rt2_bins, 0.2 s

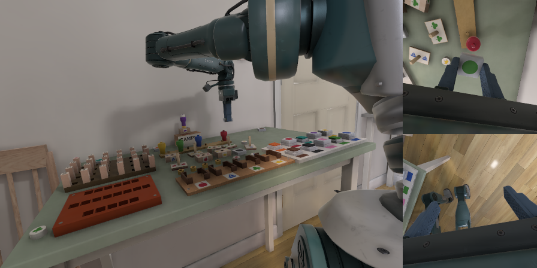R 384 -271 235, 0 0 -100, 0 -100 0, 110. L 425 403 107, 0 1 -100, 90 43 1, 36. Base. Camera -361 210 211, 91 37 -20, 36 -93 -10

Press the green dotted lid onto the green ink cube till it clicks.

0 128 128 128 128 128 128 0 125 93 125 128 128 99 192 128 128 128
